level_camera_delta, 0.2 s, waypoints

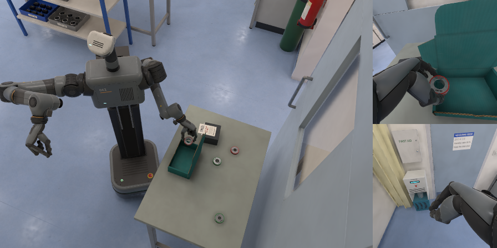R -534 1134 586, 46 77 -44, -71 1 -71, 0, tips 15 37 123, 24 48 124, 6 44 69, -13 41 61. L 96 1602 960, -5 89 -46, -100 -6 -1, 30, tips 17 -15 124, 26 -78 125, 6 -45 64, -14 -43 56. Base. Camera 1712, 4 83 56, 100 -5 0

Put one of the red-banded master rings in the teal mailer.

R500500500t501503499i500502500m500500500r500500500 L485505451494500501485t505473494i498525494m500500500r500500500 B500500500
